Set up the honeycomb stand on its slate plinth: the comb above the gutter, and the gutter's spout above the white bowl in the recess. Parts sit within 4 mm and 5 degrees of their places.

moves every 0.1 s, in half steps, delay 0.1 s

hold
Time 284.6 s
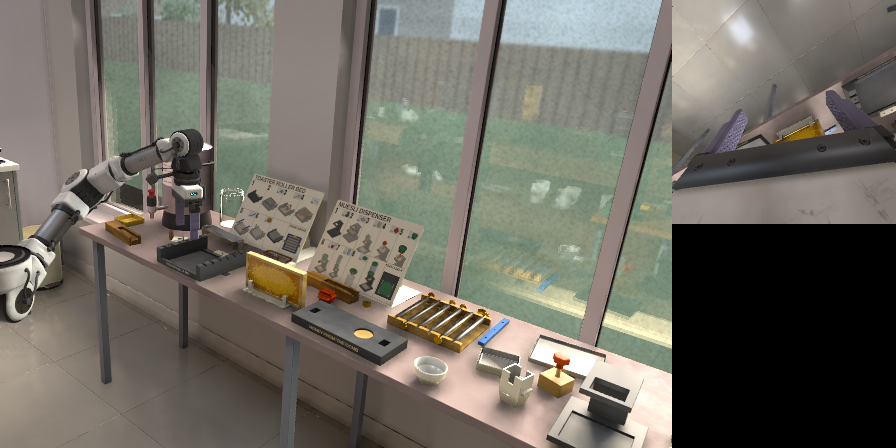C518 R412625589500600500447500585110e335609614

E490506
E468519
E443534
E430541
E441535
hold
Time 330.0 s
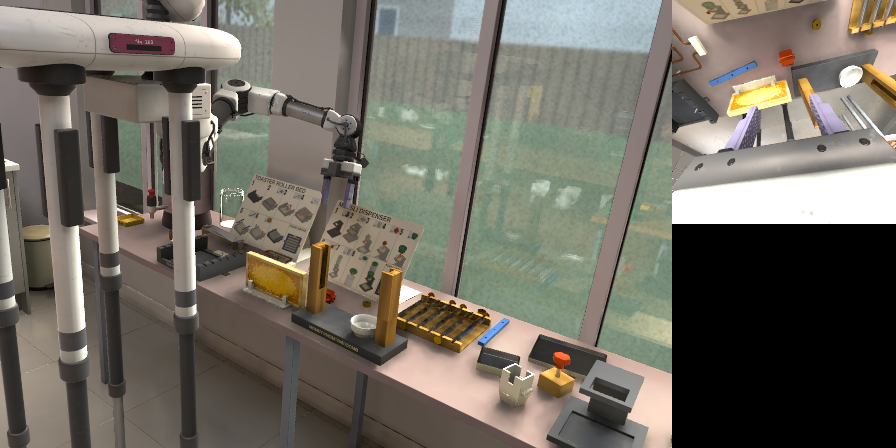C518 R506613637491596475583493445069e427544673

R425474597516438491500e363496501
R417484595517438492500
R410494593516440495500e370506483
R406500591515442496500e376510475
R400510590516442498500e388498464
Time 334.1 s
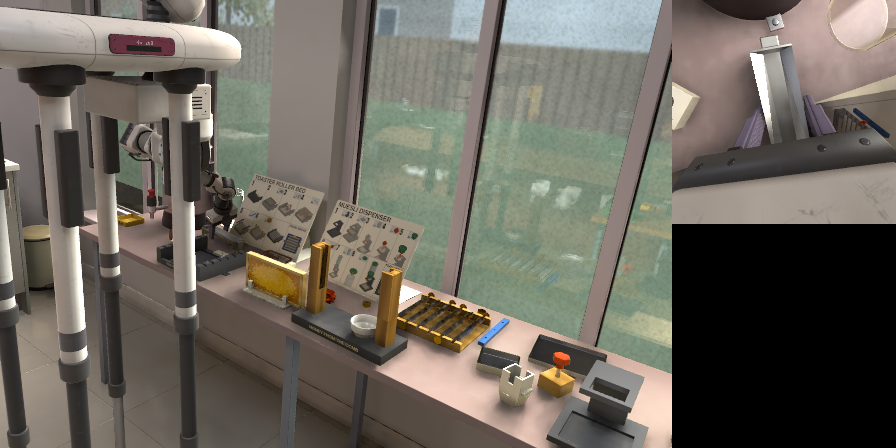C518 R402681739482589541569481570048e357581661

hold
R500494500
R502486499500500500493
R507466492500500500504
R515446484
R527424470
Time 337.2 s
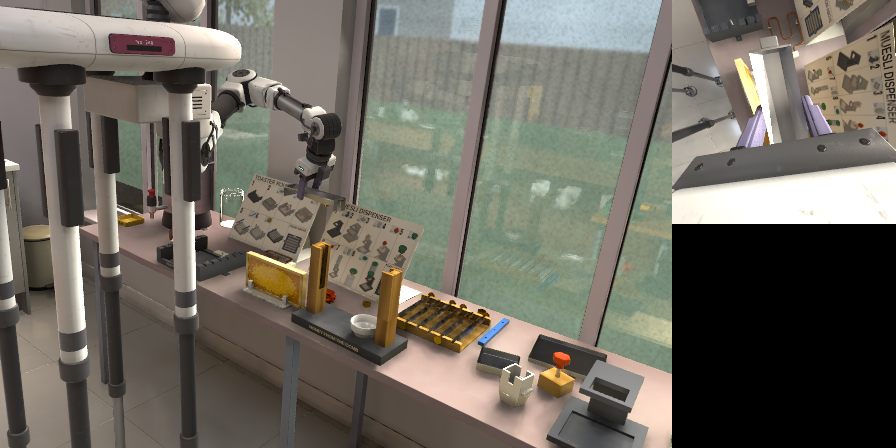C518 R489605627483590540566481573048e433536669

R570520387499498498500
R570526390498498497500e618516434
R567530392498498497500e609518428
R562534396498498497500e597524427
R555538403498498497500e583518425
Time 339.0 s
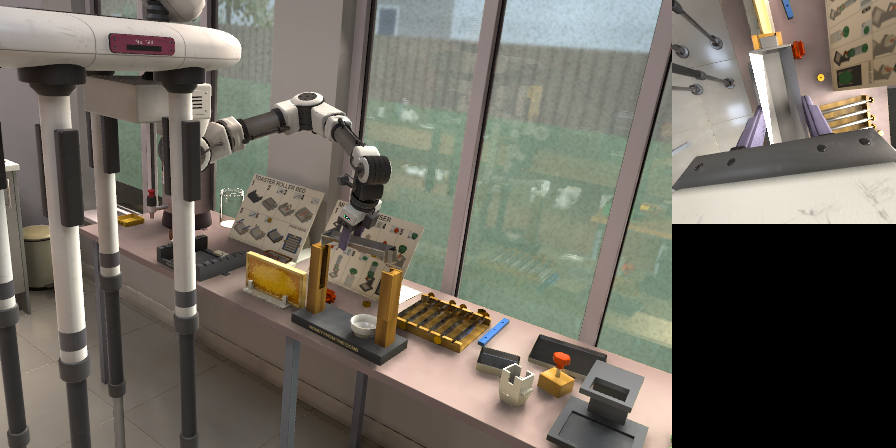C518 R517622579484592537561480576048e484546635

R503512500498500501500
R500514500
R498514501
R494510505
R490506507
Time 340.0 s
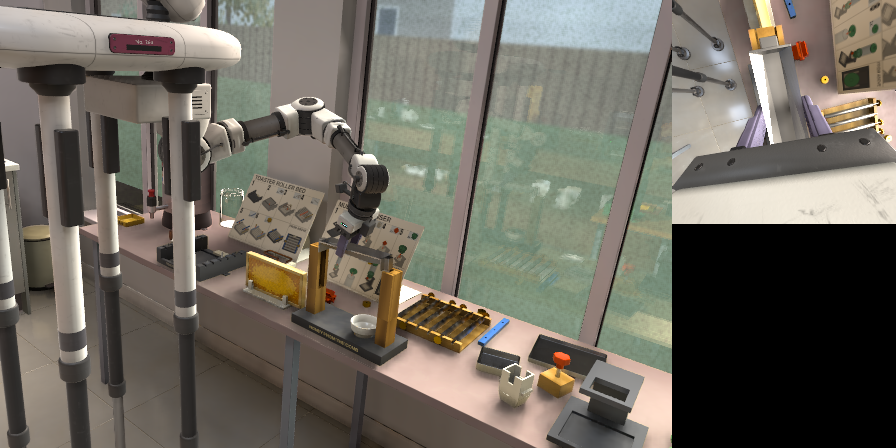C518 R516627581482591537562481576048e484550636

R504530495504500505500e516514481
R505542496502500503500e514520485
R503552498e513528488
R503564498e513536490
R502570499e513540490
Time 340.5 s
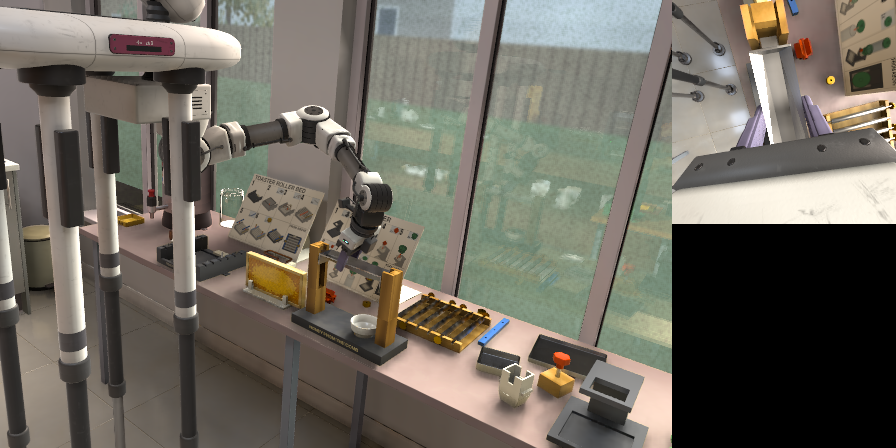C518 R517638580479589540562481576048e488555632

R500570500e511542492
R500564500e508536494
R500550500
R499534498
R500520500
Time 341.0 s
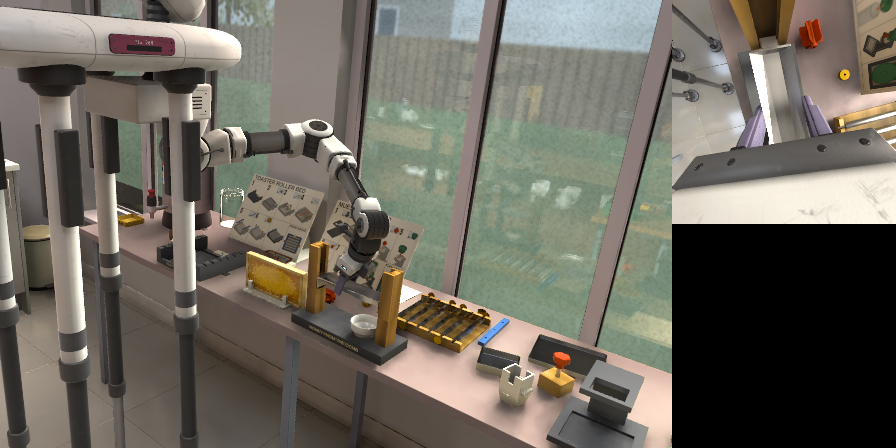C518 R517654580479589540562481576048e490564630

R500512500
hold
hold
hold
R500502500500500500522
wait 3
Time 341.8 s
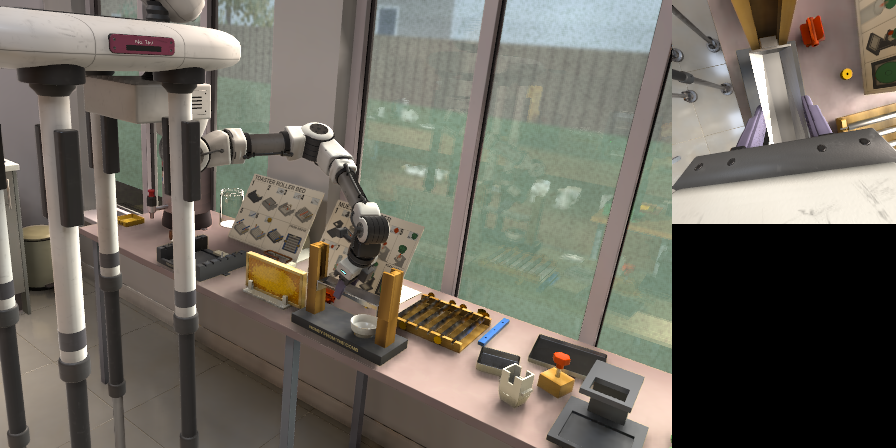C518 R517656580479589540563481576048e491566630

hold
R500498500
R500492497
R500484497
R500466497498500501500
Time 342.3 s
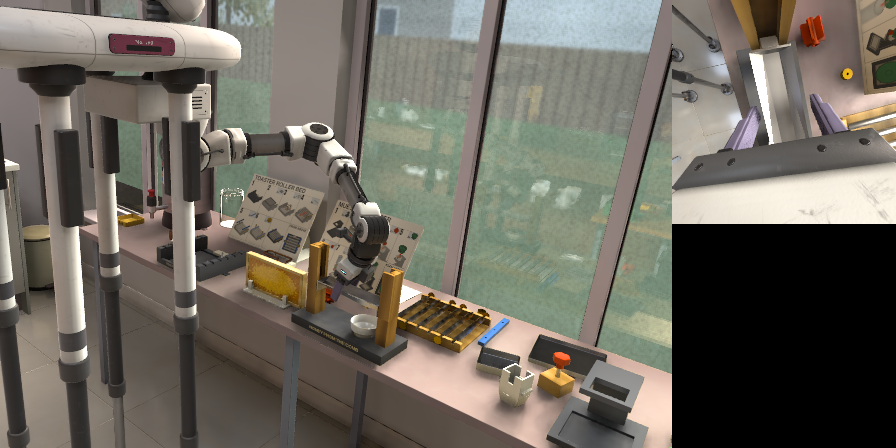C518 R517655580479589540563481576070e491566630

R499448498
R490428503498500504500e486454515
R477412510496500505475e478444524
R461400522496498508500e466440538
R444402535496496511500e453442553
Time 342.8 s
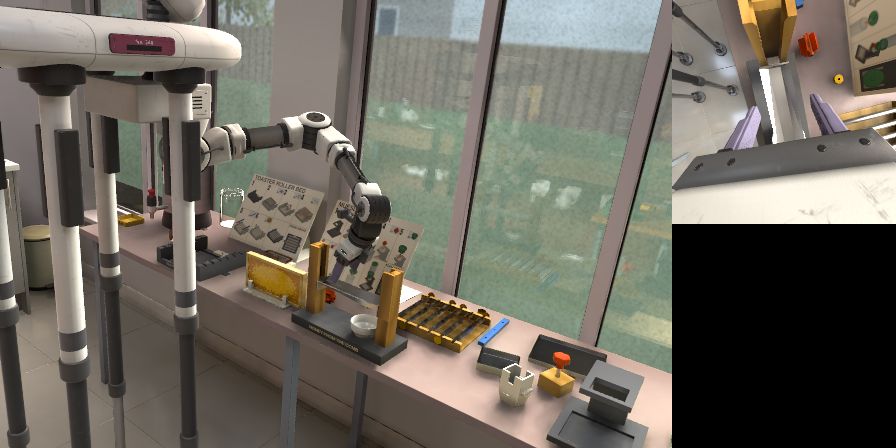C518 R514638581476589538563484576070e486555635

R428416547496496511500e441446562
R417438555497496510500
R407470565497496510500
R404500572497498510500e423490573
R407530575496498508500e418502574
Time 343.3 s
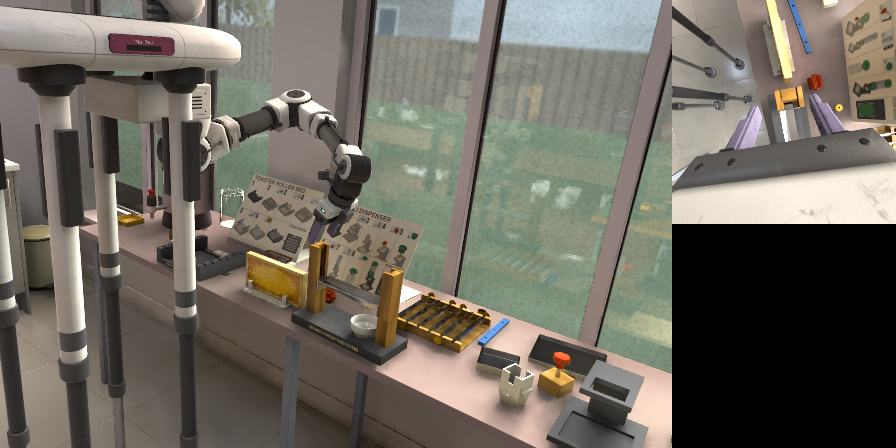C518 R494622594468588534561492579053e468546653

R412550576496498508500e421514567
R419566576498496507500e426526558
R428574574498496507500e428530551
R439576569
R446572561498500504500
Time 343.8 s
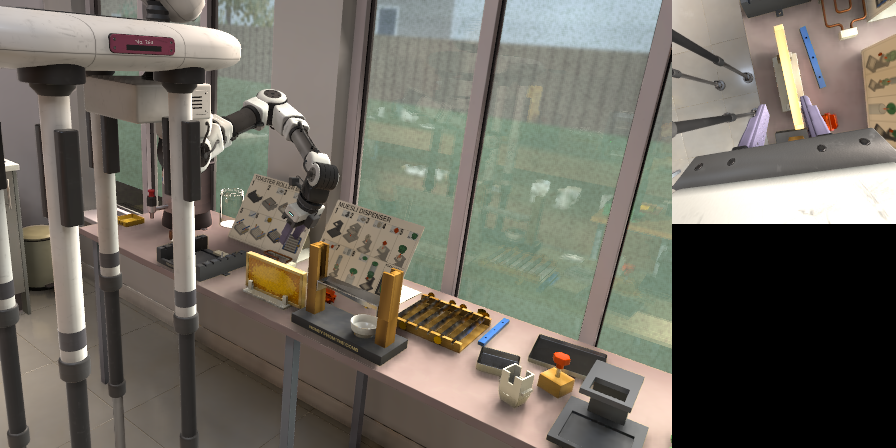C518 R473637614462587531560498580045e449552668

R459560548500500503500
R470546537500500503500
R484528522
R491516512
R496508505
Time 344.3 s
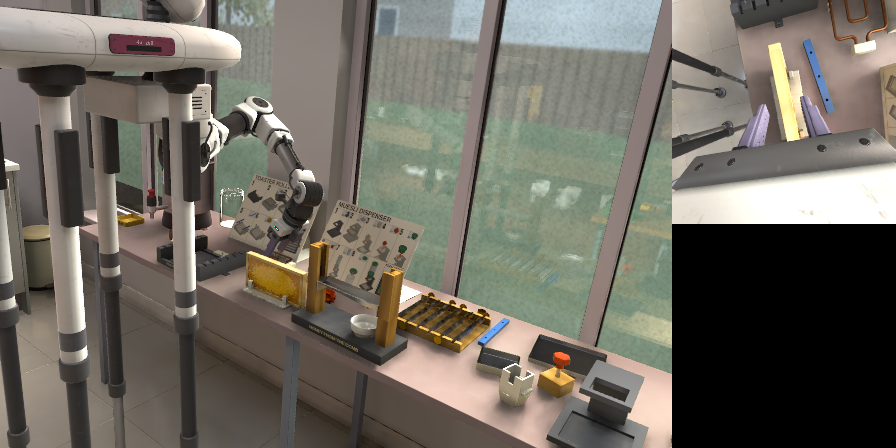C518 R465649623460587530560500580045e442557672

hold
hold
hold
R500504500
R500510500
R500520500
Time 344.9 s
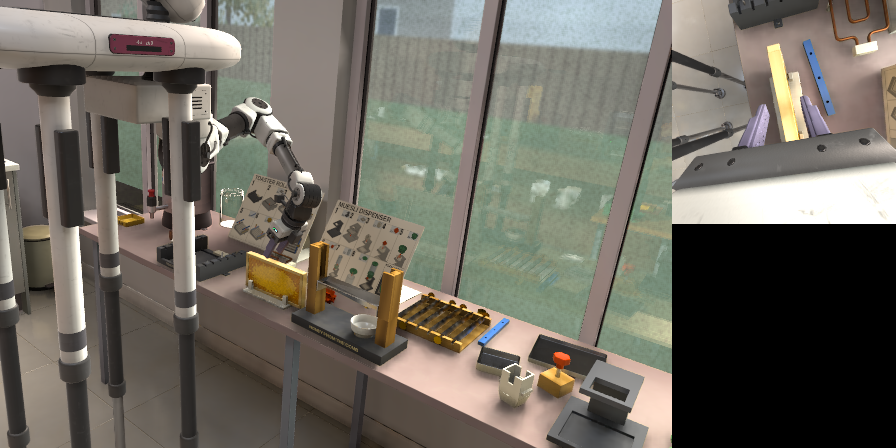C518 R464650624460587530560500580045e441557672

R503530500e513514498
R502536499
R500534500500500500470
R500526500
R500516500
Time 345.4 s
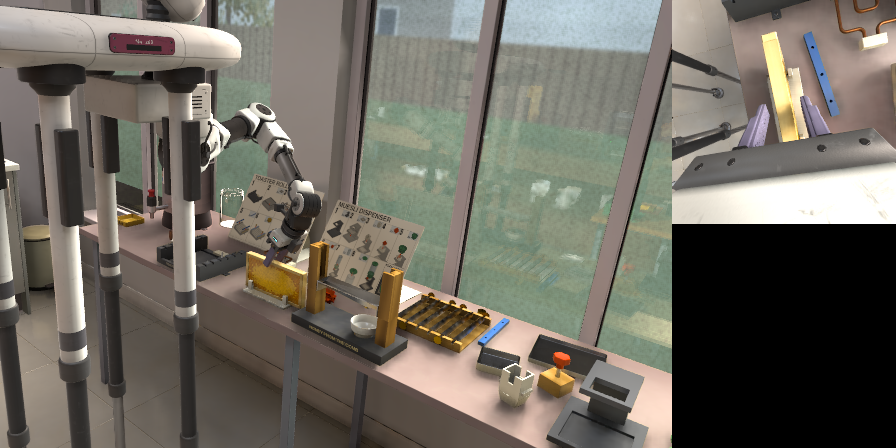C518 R464657624460587530560500580045e444562672

hold
hold
R500500500
hold
hold
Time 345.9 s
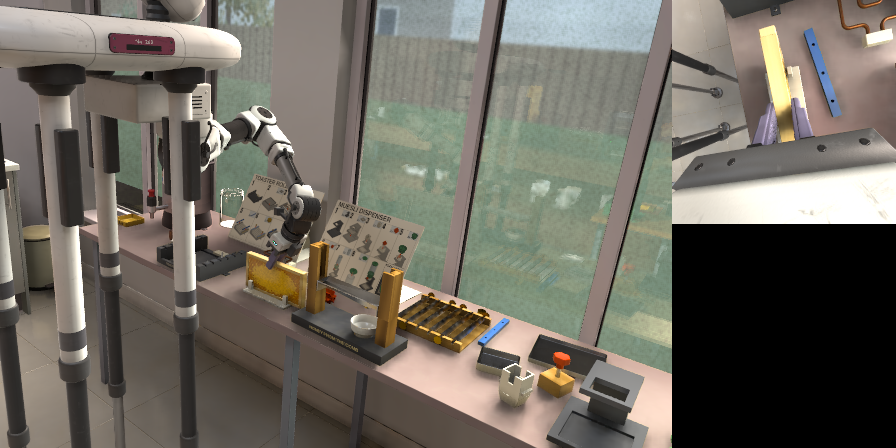C518 R464660624460587530560499580020e445563672

R500500500500500500493
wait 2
R500494500
R500484500
R501466502
R502448503
R509424508500506500500e484444495
R514408515502514499500e475430496
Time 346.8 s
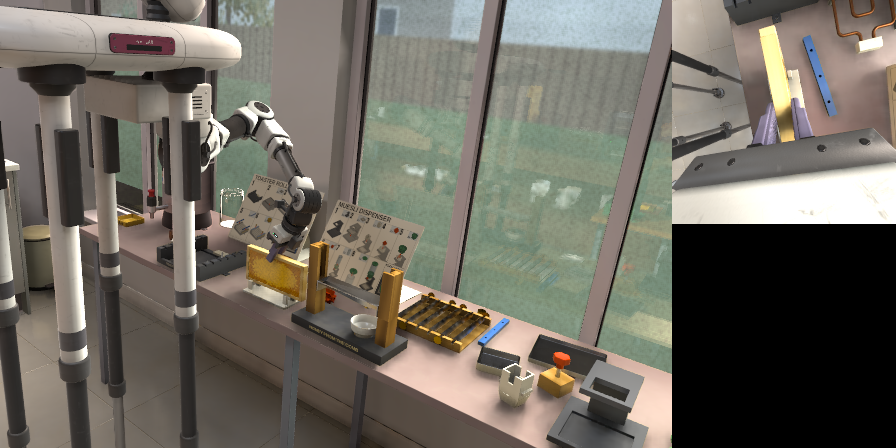C518 R465650625461587530561500579020e442556672

R522398523500524497500e467422492
R530398530499534498500e461424492
R538398534499544498500e457432490
R544400535499550498500e453466500
R550402533499552498500e457480502
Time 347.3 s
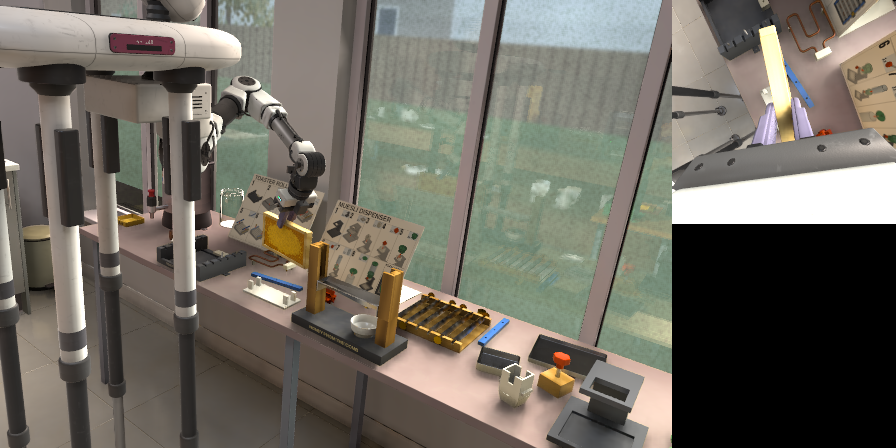C518 R473625632474588540583500556020e431540671

R553402527499552498500e463476498
R556402521499552498500e471466492
R557404512499552498500e476468491
R558408504499552498500e486474491
R559412495497552500500e493480490
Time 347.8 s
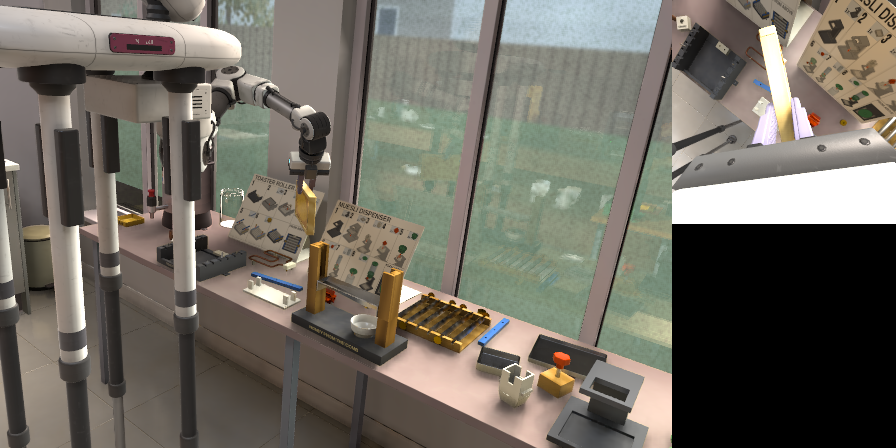C518 R486603637493589545599499517020e424535670

R559416485497552500500e503484490
R558422477497552500500e511488492
R556430465498552501500e520490493
R556436458498552501500
R552444449498552501500
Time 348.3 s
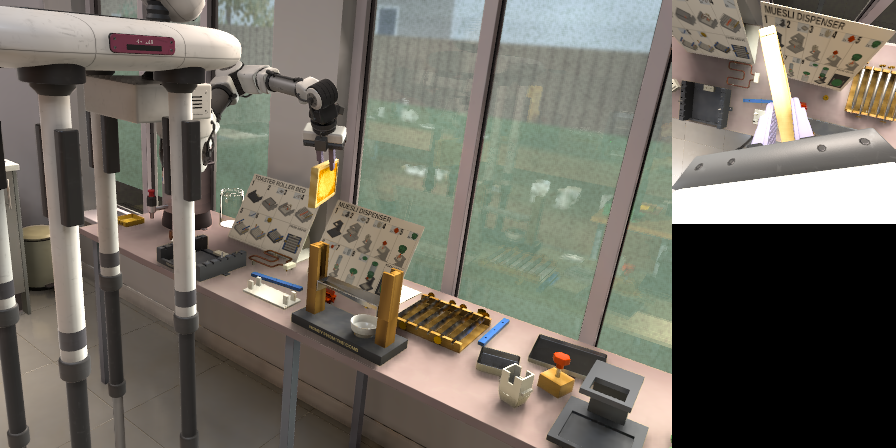C518 R501584631513590541595500470020e425531668

R549452443497552500500
R545464436499552498500e538502491
R544472432500552500500e542502489
R540482427500552500500e544506489
R538490424500552500500e547512490
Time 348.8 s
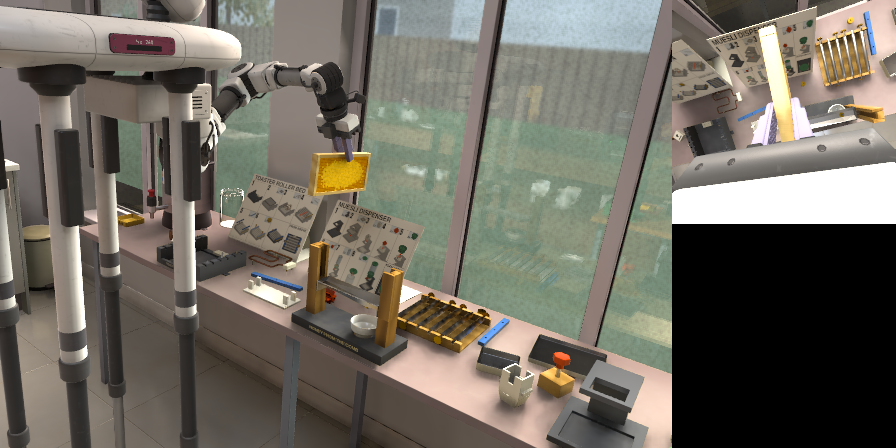C518 R513574615529591530572500430020e435532666

R532500423500552500500e546516491
R529510423500552500500e546522491
R525520424500554500500e544526492
R522526426500554500500e542530493
R517532430500552500500e539536496
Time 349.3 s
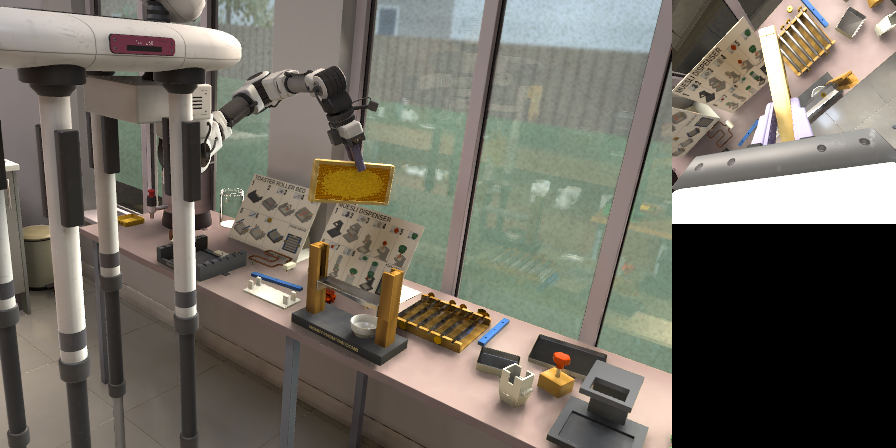C518 R522578594541590512527500404020e450538663

R515540434500552500500e538542497
R511544439500552500500e532544499
R509548446498552501500e526546501
R505548454498552501500e520550503
R503548460500552500500e516554505
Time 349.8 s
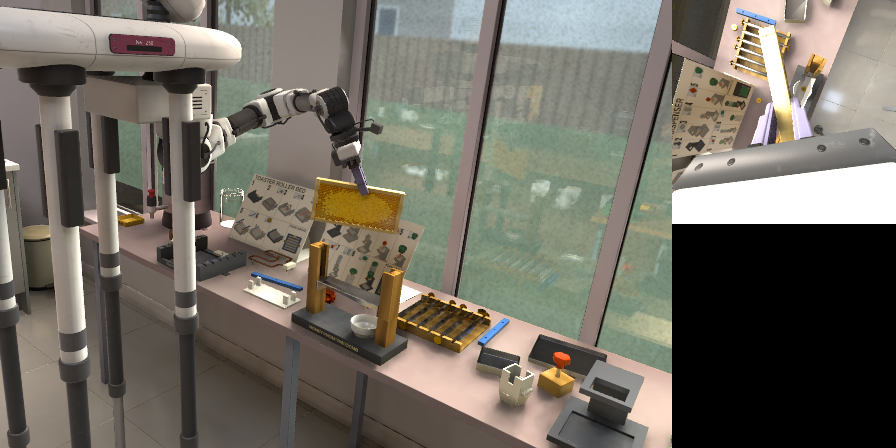C518 R525589580542591493485499401020e456547663

R502544469500552500500e512552503
R499540476500550500500e505548506
R498530484500544500500e500542507
R496522488500536500500e499532506
R497512492501526502500e501516502
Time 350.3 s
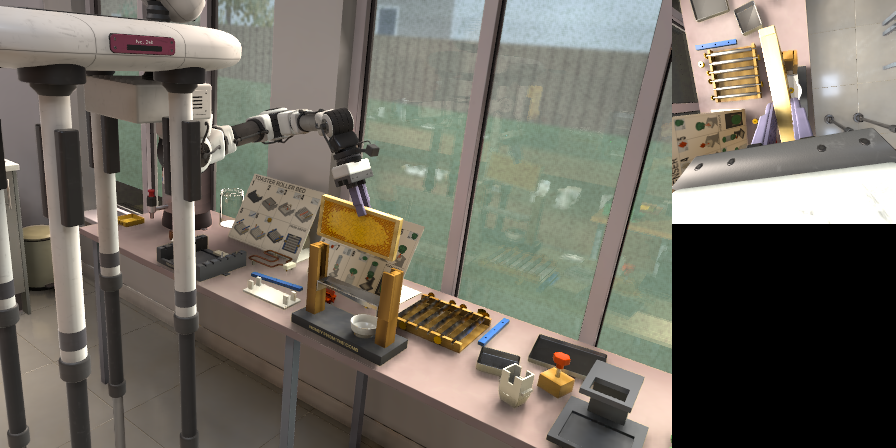C518 R525601572535590475442499418020e459562664

R498504497501516502500
hold
R498496501
hold
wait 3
R497496500
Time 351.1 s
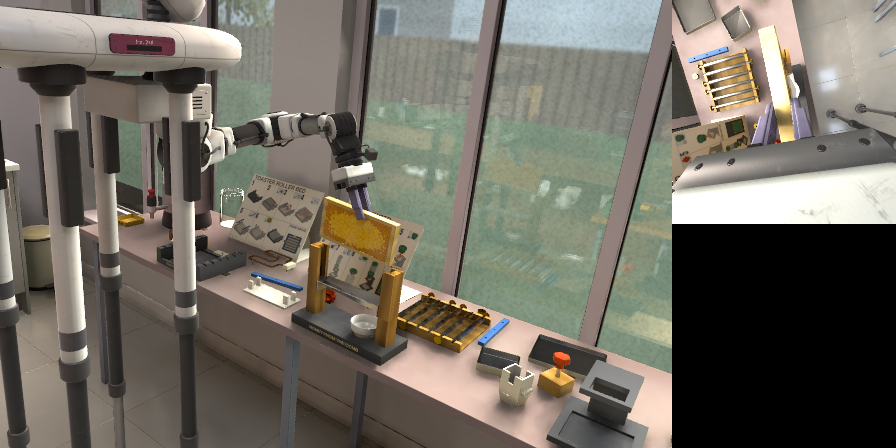C518 R525602572532591473437499423020e459564664

hold
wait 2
R499498498
R500500497
R501504494
R502508496
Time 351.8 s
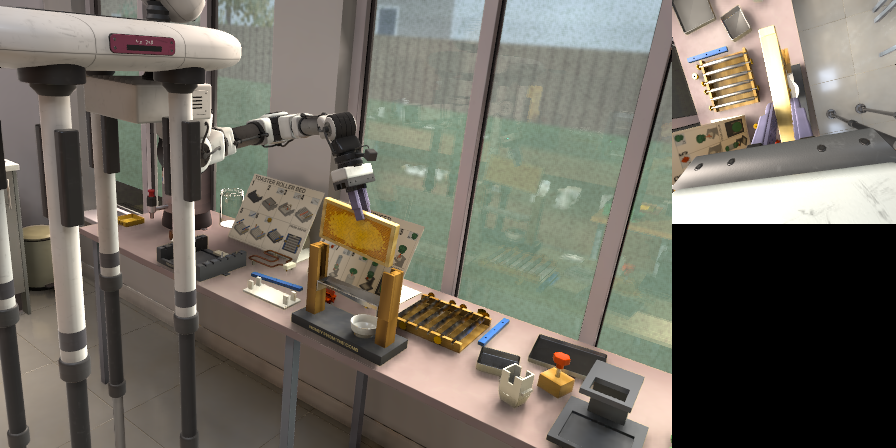C518 R525602572532591473437499423020e459564664

R500512497
R500514500
R502512499499502498500
R502510499
R500508500498500497500
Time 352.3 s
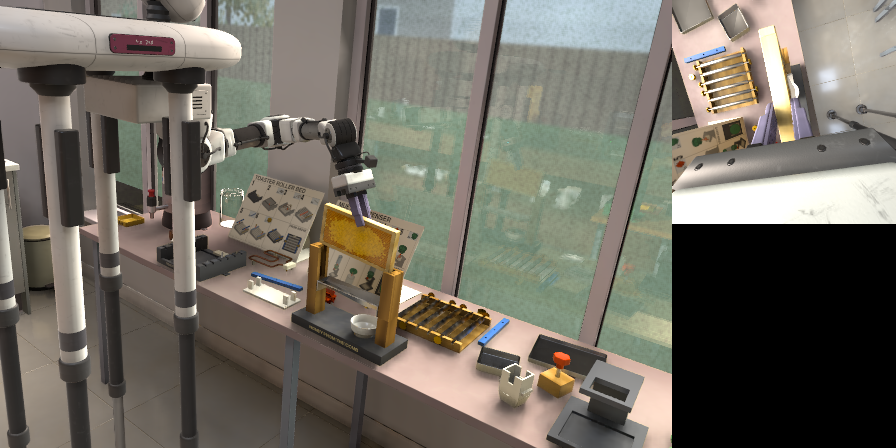C518 R526606571532590472436499423020e460566664

R496510501496498495500
R494516505495500494500
R494524505496500495500
R494536505498500497500
R494546502499500498500
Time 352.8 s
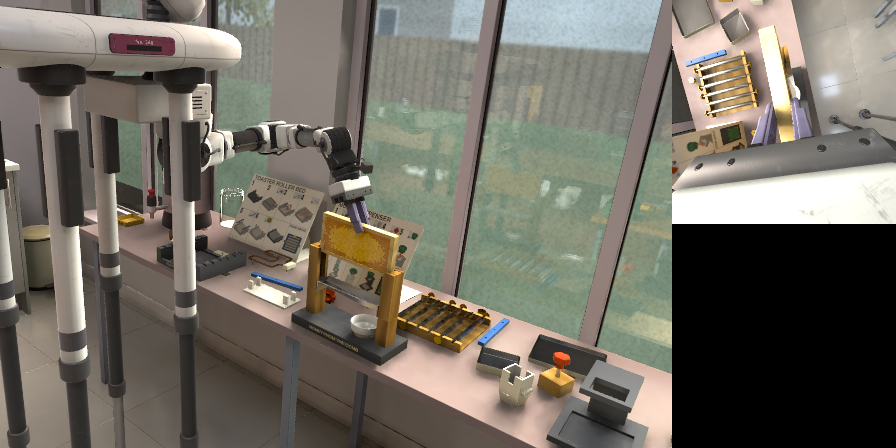C518 R525611571536588469436499423020e457571666

R495558504499500498500e486528508
R497562502
R498552501
R498536501
R498520501
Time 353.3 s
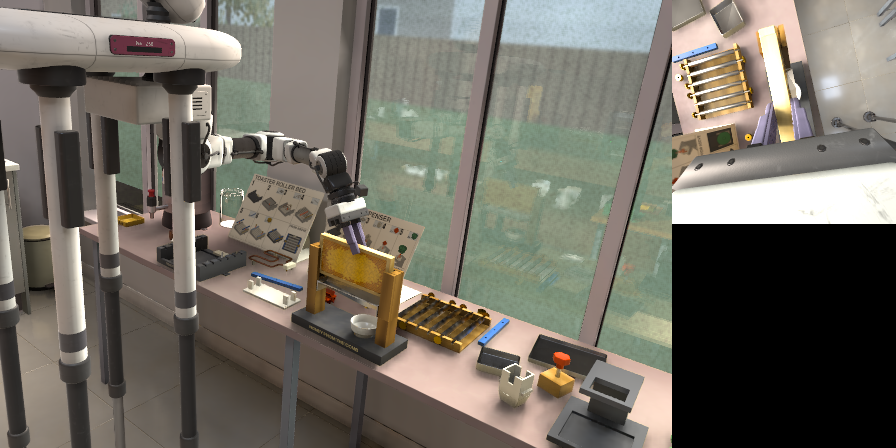C518 R524627572537587469436500423020e454580667

R498510501
hold
hold
R500504500500500500522
R500502500
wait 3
R500500500
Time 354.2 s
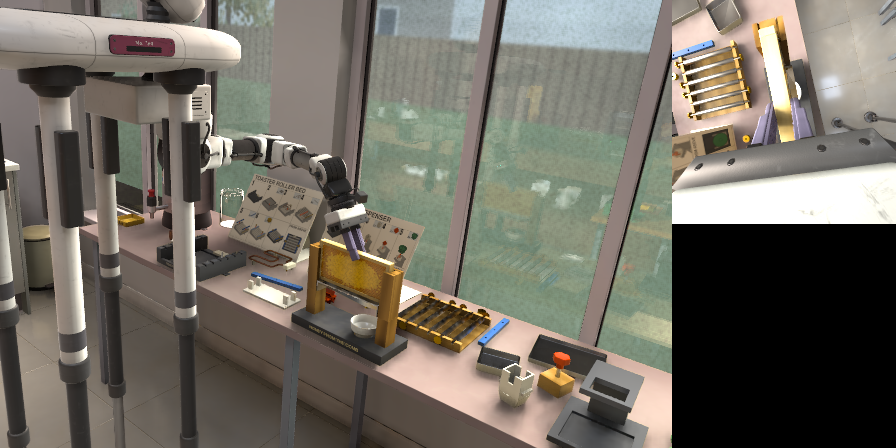C518 R524629572537587468436499423020e454581667

R500494500
R499486498
R494470492
R487456482
R475444466
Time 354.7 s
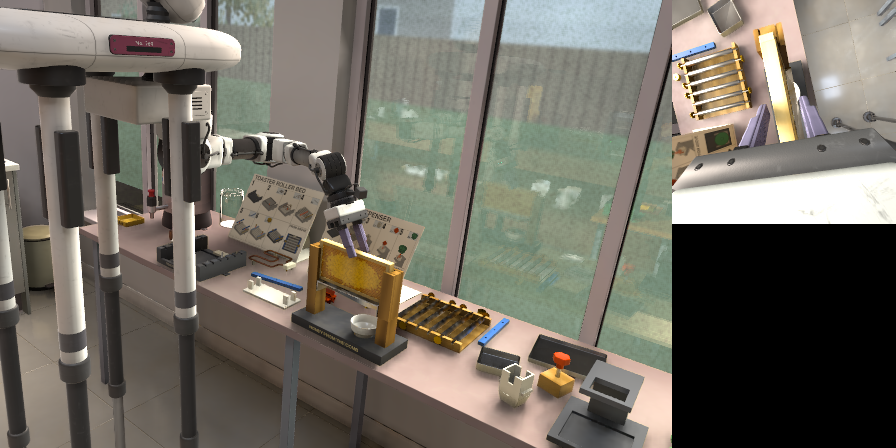C518 R524625571537587468436499423042e454580667

R464440452501500502500
R454444439
R451450432501502502500e548452467
R456460438e545458464
R464470449
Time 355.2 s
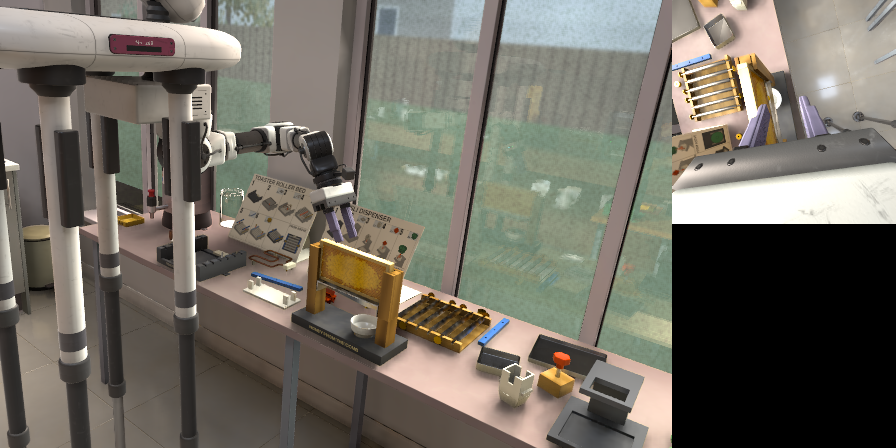C518 R512610556536588469436500423042e465568661

R476482468500500500500
R487490482
R495494494
hold
R500500500
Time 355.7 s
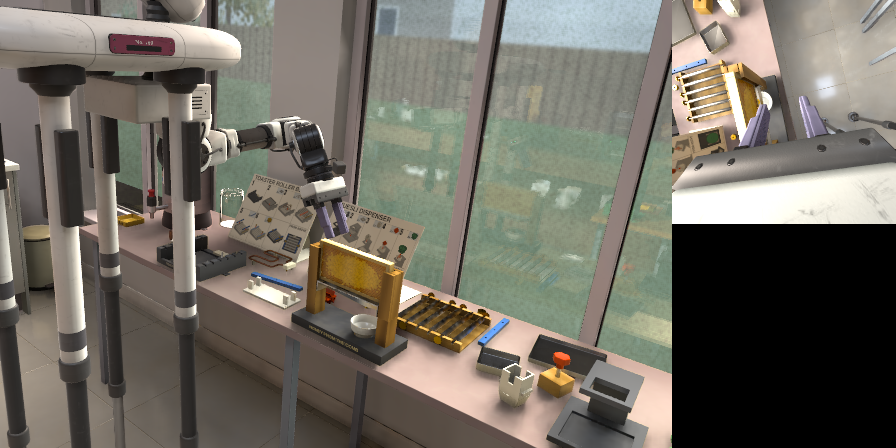C518 R509607551536588469436500423042e469565658

hold
hold
hold
hold
hold
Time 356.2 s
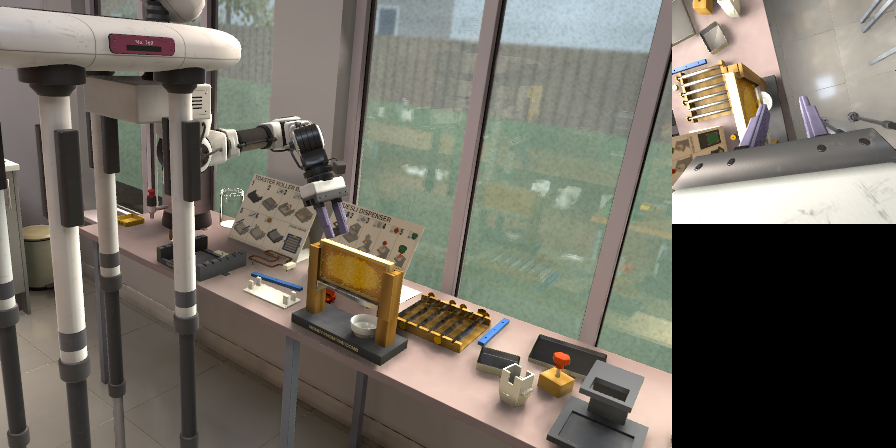C518 R509607551536588469436500423042e468566658

hold
hold
hold
hold
hold
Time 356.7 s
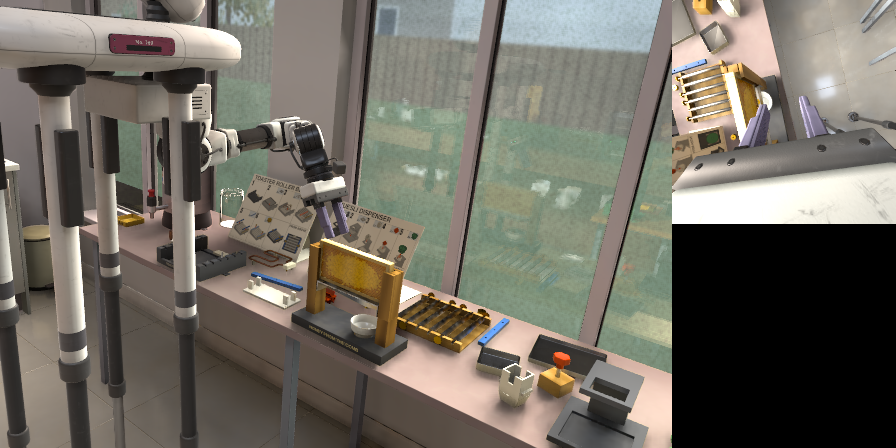C518 R509607551536588469436500423042e468566658

done
